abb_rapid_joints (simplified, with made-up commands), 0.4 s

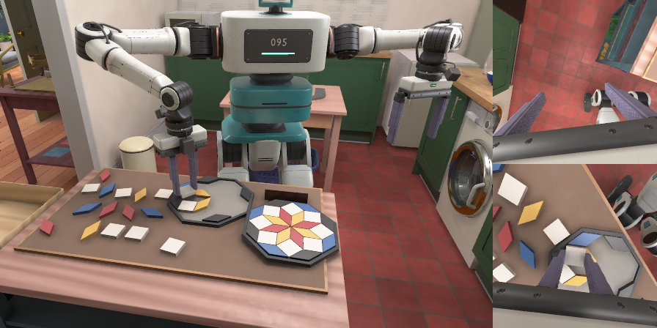R joints 103 63 -119 120 -94 71 26, 382 -283 44, 0 1 -100, -49 87 0, 41. L joints 116 81 -108 123 -82 94 -127, 350 360 166, 0 0 -100, 20 -98 0, 128. Torso joints 255. Base. Camera 1180 -199 545, -88 9 -48, 10 100 1
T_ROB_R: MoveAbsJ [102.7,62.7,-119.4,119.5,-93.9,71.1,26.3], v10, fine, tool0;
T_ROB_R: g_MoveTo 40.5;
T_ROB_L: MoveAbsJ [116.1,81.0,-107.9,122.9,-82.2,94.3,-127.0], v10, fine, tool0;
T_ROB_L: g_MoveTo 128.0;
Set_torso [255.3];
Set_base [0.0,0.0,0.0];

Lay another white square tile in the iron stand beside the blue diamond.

T_ROB_R: MoveAbsJ [102.1,62.6,-119.6,119.4,-94.5,70.5,26.5], v20, fine, tool0;
T_ROB_R: g_MoveTo 35.7;
Set_base [-0.2,0.0,0.0];
